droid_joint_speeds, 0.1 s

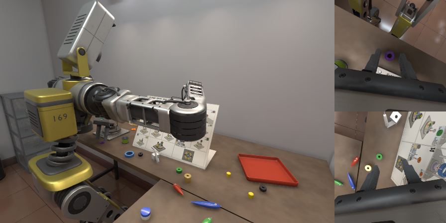R joints 115 91 -107 123 -76 97 -91, 298 -357 147, -10 14 -98, 83 56 0, 54. L joints 93 43 -116 140 -88 65 -70, 185 117 32, -33 -11 -94, -31 95 0, 43. Torso joints 362. Base. Camera -273 -723 453, 75 60 -28, 63 -78 1

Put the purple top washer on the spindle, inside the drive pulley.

[0.00, 0.00, 0.00, 0.00, 0.00, 0.00, 0.00, 0.51, -0.10, -0.04, -0.10, -0.06, -0.16, -0.07, 0.02, 0.61, 0.001, 0.000, 0.000, 0.00]
